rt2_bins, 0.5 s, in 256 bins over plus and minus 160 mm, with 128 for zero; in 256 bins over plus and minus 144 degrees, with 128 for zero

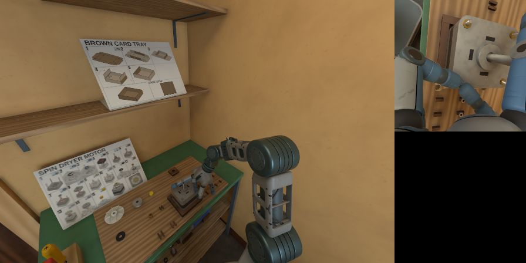R 473 -37 99, 10 39 -91, 97 -24 0, 3, tips 0 -11 128, 114 0 147, 0 11 127, -114 0 146. Base. Camera 23 128 732, 80 -33 -50, -38 -93 0

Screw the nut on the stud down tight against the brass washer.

0 131 124 128 128 128 71 255 128 128 128 121 128 132 128 128 128 136 128 133 128 128 128
